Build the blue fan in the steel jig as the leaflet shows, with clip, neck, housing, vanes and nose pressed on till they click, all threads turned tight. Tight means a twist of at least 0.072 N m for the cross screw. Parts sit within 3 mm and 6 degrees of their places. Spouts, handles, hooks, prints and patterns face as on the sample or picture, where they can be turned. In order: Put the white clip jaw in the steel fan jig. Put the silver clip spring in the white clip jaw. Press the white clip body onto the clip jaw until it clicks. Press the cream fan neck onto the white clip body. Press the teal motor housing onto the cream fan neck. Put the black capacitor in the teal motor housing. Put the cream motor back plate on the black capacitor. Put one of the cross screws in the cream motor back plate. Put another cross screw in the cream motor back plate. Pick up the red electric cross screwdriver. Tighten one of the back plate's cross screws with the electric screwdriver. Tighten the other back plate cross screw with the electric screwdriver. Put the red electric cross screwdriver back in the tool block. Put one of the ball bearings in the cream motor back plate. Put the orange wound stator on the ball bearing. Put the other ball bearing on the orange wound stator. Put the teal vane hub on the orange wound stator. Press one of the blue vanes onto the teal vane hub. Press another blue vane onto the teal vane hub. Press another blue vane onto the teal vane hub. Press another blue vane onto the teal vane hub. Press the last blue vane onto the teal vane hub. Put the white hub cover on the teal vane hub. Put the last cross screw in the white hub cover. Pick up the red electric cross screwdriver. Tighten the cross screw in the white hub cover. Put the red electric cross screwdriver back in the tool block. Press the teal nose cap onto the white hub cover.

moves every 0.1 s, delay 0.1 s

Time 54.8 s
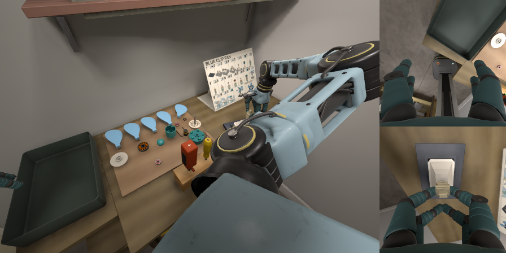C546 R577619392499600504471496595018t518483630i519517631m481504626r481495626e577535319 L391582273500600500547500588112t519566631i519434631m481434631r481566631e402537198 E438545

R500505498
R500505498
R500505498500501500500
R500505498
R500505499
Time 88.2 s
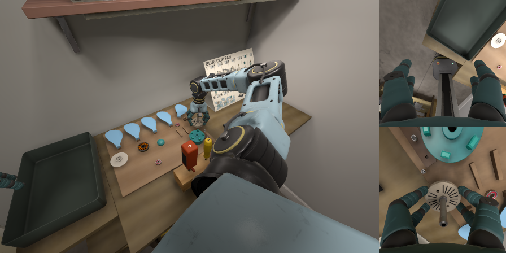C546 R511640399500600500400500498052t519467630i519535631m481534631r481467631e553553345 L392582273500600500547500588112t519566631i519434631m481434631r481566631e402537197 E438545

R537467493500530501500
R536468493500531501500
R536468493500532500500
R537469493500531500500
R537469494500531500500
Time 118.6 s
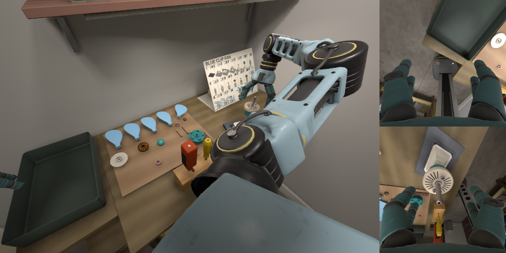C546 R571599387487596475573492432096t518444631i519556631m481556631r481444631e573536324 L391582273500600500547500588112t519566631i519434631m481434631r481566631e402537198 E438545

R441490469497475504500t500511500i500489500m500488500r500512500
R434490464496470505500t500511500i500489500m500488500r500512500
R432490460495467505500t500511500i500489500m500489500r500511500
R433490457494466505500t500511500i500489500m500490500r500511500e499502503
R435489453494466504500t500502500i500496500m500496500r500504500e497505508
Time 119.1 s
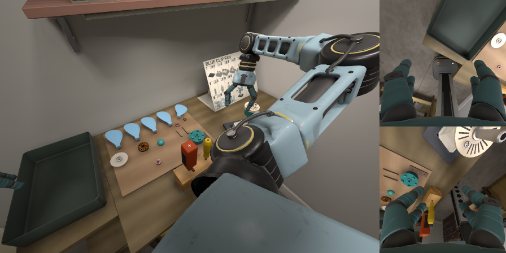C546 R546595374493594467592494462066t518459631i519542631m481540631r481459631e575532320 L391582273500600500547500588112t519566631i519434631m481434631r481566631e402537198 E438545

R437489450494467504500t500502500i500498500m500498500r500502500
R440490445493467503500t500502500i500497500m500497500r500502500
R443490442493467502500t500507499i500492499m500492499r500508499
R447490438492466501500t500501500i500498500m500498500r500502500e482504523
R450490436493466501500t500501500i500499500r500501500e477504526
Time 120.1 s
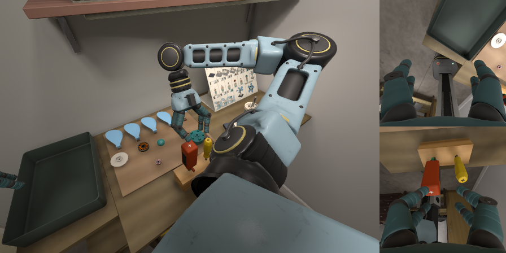C546 R501588328527587460584498554050t518467631i519533631m481533631r481467631e561536337 L392582273500600500547500588112t519566631i519434631m481434631r481566631e403537198 E438545

Re494501504
R499501496499500501500
hold
hold
R500499499
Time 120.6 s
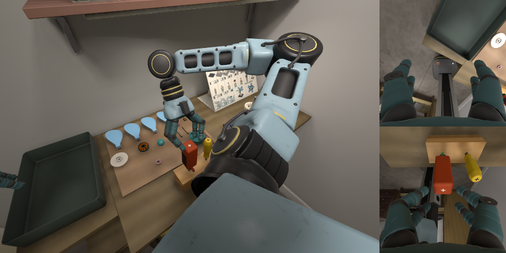C546 R497589323529587459582500557050t518467631i519533631m481533631r481467631e558536339 L392582273500600500547500588112t519566631i519434631m481434631r481566631e402537198 E438545

hold
R501502499
R502511498
R502520498
R501527498
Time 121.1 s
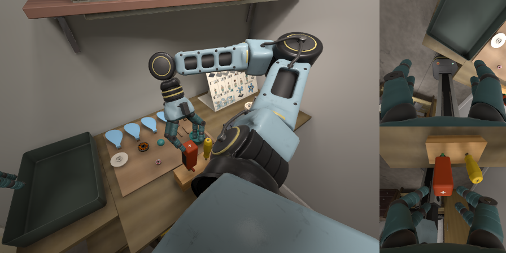C546 R498592323529587459582500557050t518467631i519533631m481533631r481467631e558536339 L392582273500600500547500588112t519566631i519434631m481434631r481566631e402537198 E438545

R501530499
R501528499
R501523499501500501500
R501517498
R500511498
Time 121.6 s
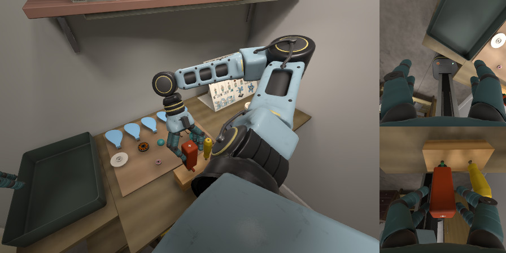C546 R498603323528586459582500557050t518467631i519533631m481533631r481467631e557538340 L392582273500600500547500588112t519566631i519434631m481434631r481566631e403537198 E438545

hold
R500502499
hold
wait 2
Rt500509500i500490500m500490500r500510500
Rt500512500i500488500m500488500r500512500
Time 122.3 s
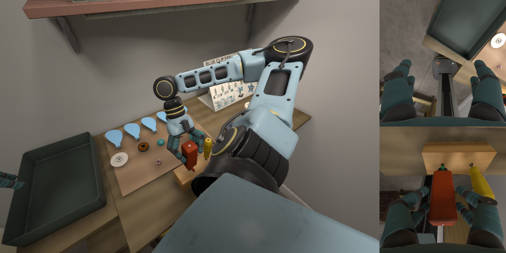C546 R498606323528587459582500557050t518467631i519533631m481533631r481467631e556538341 L392582273500600500547500588112t519566631i519434631m481434631r481566631e402537198 E438545

Rt500504499i500496499m500496499r500504499
Rt500512496i500480494m500480494r500519494
Rt500525490i500461481m500461481r500538482
Rt500535482i500449466m500449466r500550467
Ri500450467m500450467
hold
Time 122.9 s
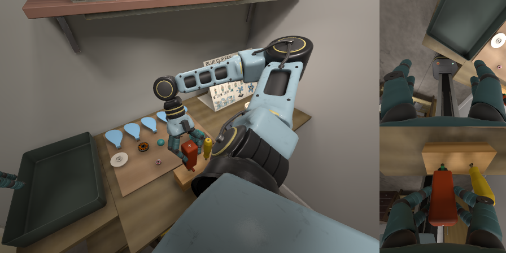C546 R498606323528587459582500557035t519475630i519526631m481526631r481475631e556538340 L392582273500600500547500588112t519566631i519434631m481434631r481566631e402537198 E438545

Rt500533484
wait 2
R501489499
R501479499
R500470498
R500466498
R500463498
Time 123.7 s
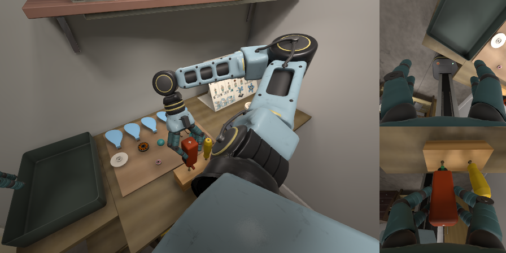C546 R498600323528587459582500557035t519475630i519526631m481526631r481475630e557537339 L392582273500600500547500588112t519566631i519434631m481434631r481566631e402537198 E438545

R499463499
R489468497e491506508
R478474494500499500500e478513517
R470481492499498500500e467515522
R466485491499498500500e464490514
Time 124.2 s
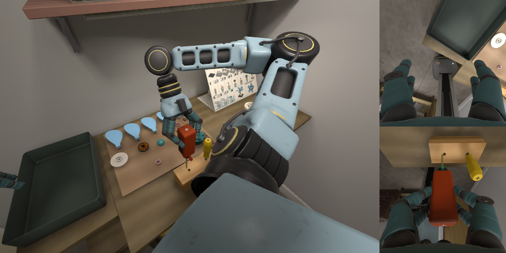C546 R494586323528587460582500557035t519475630i519526631m481526631r481475630e555537341 L392582273500600500547500588112t519566631i519434631m481434631r481566631e402537198 E438545

R465486490499498500500
R470480490500497500500
R479472492500496501500
R497468503500496501500
R517469515500496501500e512494493
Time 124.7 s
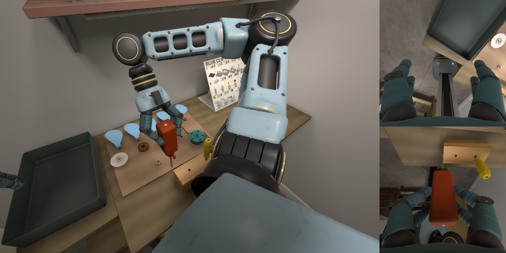C546 R482578320531587461579499561035t519475630i519526631m481526631r481475630e541526343 L392582273500600500547500588112t519566631i519434631m481434631r481566631e403537198 E438545

R534474527500495500500e525499490
R545480534500494499500e532496484
R550484538500494499500e532489477
R552486539500494499500e529479470
R552487539500494499500e524474467
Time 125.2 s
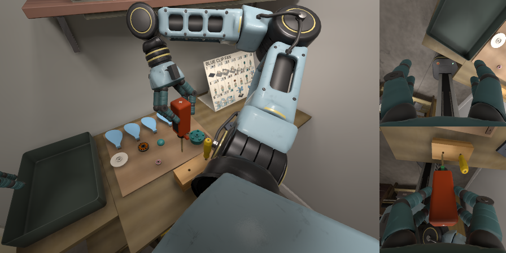C546 R494568331533587462575501567035t519475630i519526631m481526631r481475630e551525337 L392582273500600500547500588112t519566631i519434631m481434631r481566631e402537198 E438545

R553487540501494499500e518473467
R553487540501494499500e512474469
R554487541501493499500e506476473
R553487540501493499500e502480478
R553487540501493499500e499485484
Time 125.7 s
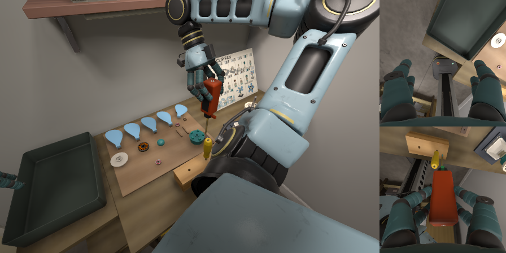C546 R516563349536586465569501573035t519475630i519526631m481526631r481475630e559515324 L392582273500600500547500588112t519566631i519434631m481434631r481566631e402537198 E438545

R553487540502494498500e497489490
R553487540502494498500e496493495
R553487540501493498500e496497500
R553487540501493499500e496501505
R554488540501493499500e495504509
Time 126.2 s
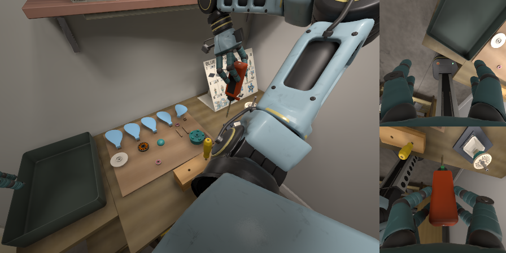C546 R538558367539586468562501578035t519475630i519526631m481526631r481475630e559510320 L392582273500600500547500588112t519566631i519434631m481434631r481566631e402537198 E438545

R554488540501494499500e494507513
R552493538501494498500
R549498535501495498500e491510518
R538506527501496498500e490506514
R525511517e490502508
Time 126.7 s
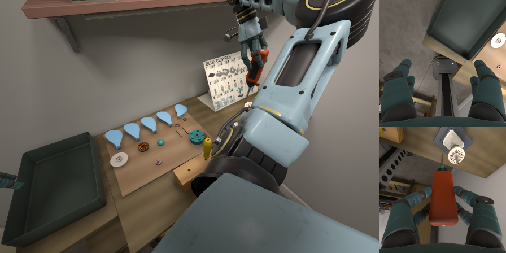C546 R560555384542586472555501583035t519475630i519526631m481526631r481475630e557514325 L392582273500600500547500588112t519566631i519434631m481434631r481566631e402537198 E438545

R513510508e492499504
hold
R503500499501499499500
hold
hold
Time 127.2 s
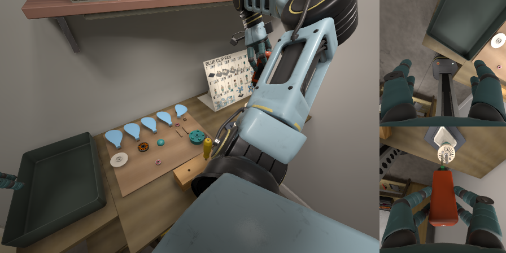C546 R567559389543586473553500585035t519475630i519526631m481526631r481475630e554514328 L392582273500600500547500588112t519566631i519434631m481434631r481566631e402537197 E438545

hold
hold
R500499498
R500501498
R500504498
R500505498
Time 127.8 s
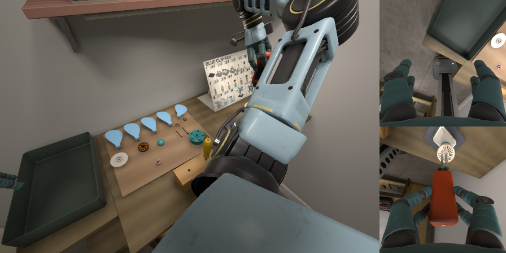C546 R567560389544586473553499585035t519475630i519526631m481526631r481475630e554514328 L392582273500600500547500588112t519566631i519434631m481434631r481566631e402537198 E438545

R500504498
R500503498
R500503498
R500503498
R500503498t500532485i500450466m500450466
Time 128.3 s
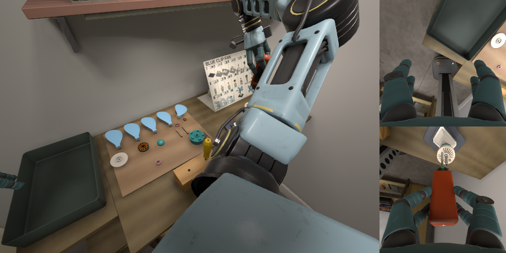C546 R567562389544586473553499585035t519475630i519526631m481526631r481475630e555515328 L392582273500600500547500588112t519566631i519434631m481434631r481566631e402537197 E438545

R500503498
R501503498
R501498499
R501498499
hold
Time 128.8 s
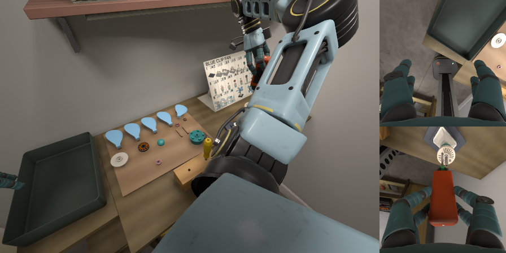C546 R567563390544586474553499585035t518475630i519526631m481526631r481475630e555515328 L392583273500600500547500588112t519566631i519434631m481434631r481566631e402537198 E438545

hold
hold
hold
R500499498
R500501498
R500502498
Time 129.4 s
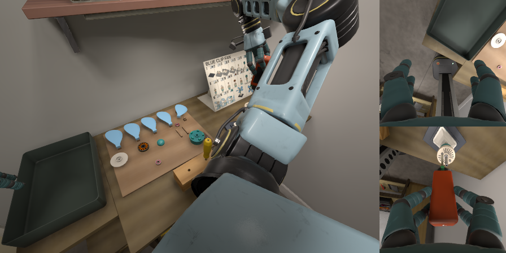C546 R567563389544586474553499585035t518475630i519526631m481526631r481475630e555515328 L392582273500600500547500588112t519566631i519434631m481434631r481566631e402537198 E438545

R501503498
R501503499
R501504499
hold
hold
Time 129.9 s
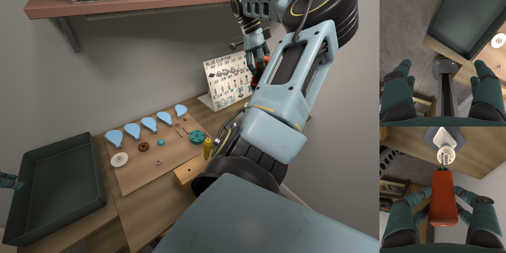C546 R567563390544586474553499585035t518475630i519526631m481526631r481475630e555515329 L392583274500600500547500588112t519566631i519434631m481434631r481566631e402537198 E438545

R502503499
R502503500
R502504500
hold
R501503499
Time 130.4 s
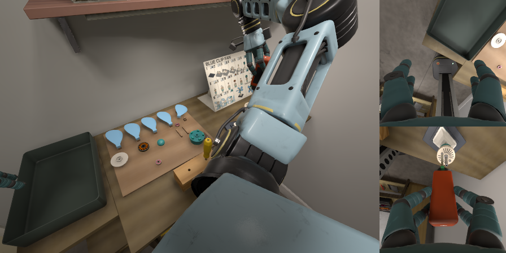C546 R567563390544586474553499585035t518475630i519526631m481526631r481475630e555515329 L392583274500600500547500588112t519566631i519434631m481434631r481566631e402537198 E438545

R500503500
R500503499
hold
R501504498
R501503498
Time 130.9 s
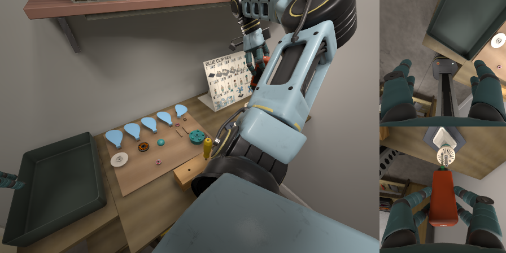C546 R567563390544586474553499585035t518475630i519526631m481526631r481475630e555515329 L392583274500600500547500588112t519566631i519434631m481434631r481566631e402537198 E438545

hold
R502503499500501501500
hold
R502503499
R501503499500500500500
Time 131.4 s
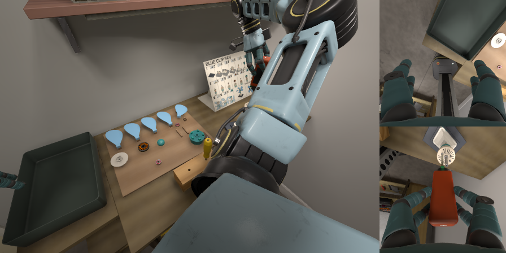C546 R567563390543586474554499584035t518475630i519526631m481526631r481475630e555515329 L392583274500600500547500588112t519566631i519434631m481434631r481566631e402537198 E438545

R501504500
hold
R500503500
hold
R500503499
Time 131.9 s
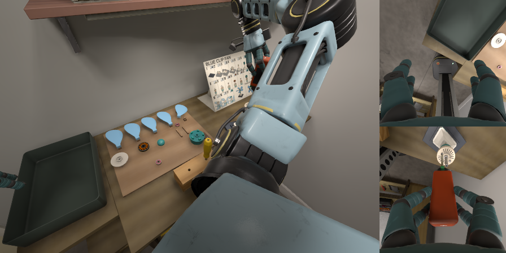C545 R567564390543586474554499584035t518475630i519526631m481526631r481475630e555516329 L392583274500600500547500588112t519566631i519434631m481434631r481566631e403537199 E438545

R501503498
hold
hold
R502503499
hold
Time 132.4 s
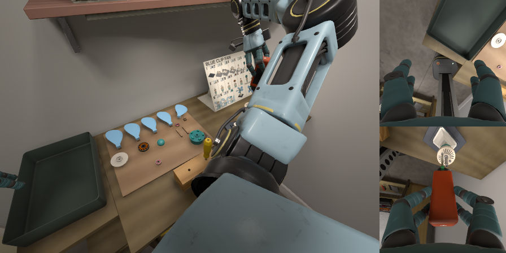C546 R567564390544586474554499584035t518475630i519526631m481526631r481475630e555515329 L392582274500600500547500588112t519566631i519434631m481434631r481566631e402537198 E438545

R501504499
hold
R501503499
hold
R501503500
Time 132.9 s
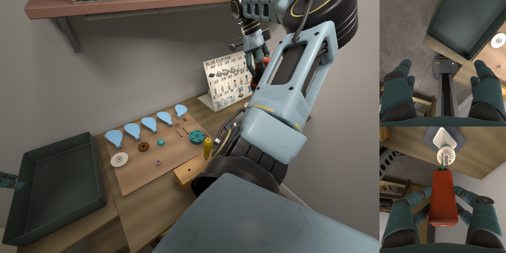C545 R567564390543586474554499584035t518475630i519526631m481526631r481475630e556516329 L392583274500600500547500588112t519566631i519434631m481434631r481566631e403537199 E438545

hold
R501504499
Rt500532486m500450465
R501502499
hold
